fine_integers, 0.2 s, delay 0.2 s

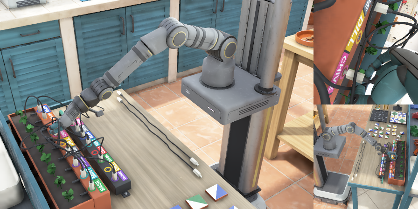R 752 -41 112, 61 -58 -54, 69 72 0, 11, tips 15 23 91, 14 56 91, 5 37 61. Base. Camera 954 983 841, -44 -72 -54, -85 52 0
75173,-4122,11172,8102,20219,-4450,1107,1516,2282,9066,1439,5607,9146,541,3691,6122,0,0,0

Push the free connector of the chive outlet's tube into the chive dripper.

75193,-4071,11711,8146,20394,-4423,912,1506,2407,9056,1438,5486,9145,541,3635,6215,8,1,1
